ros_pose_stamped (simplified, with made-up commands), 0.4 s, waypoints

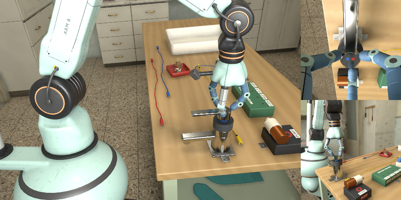R -5 -461 153, 0 0 -100, 93 -37 0, 35, tips 0 -27 144, 21 13 144, -19 15 144. Base. Camera -596 -329 562, 84 11 -54, 9 -99 -7
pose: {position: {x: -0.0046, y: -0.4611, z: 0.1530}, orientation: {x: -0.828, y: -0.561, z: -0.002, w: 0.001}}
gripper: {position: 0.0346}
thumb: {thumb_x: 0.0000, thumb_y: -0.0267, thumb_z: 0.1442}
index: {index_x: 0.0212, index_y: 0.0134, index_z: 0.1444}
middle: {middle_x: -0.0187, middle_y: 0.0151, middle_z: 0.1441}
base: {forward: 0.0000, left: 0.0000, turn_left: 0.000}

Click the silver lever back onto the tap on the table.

pose: {position: {x: -0.0048, y: -0.4597, z: 0.2186}, orientation: {x: -0.825, y: -0.559, z: 0.047, w: -0.077}}
gripper: {position: 0.0642}
thumb: {thumb_x: 0.0000, thumb_y: -0.0403, thumb_z: 0.1455}
index: {index_x: 0.0353, index_y: 0.0209, index_z: 0.1457}
middle: {middle_x: -0.0352, middle_y: 0.0210, middle_z: 0.1457}
base: {forward: -0.0002, left: 0.0000, turn_left: 0.000}
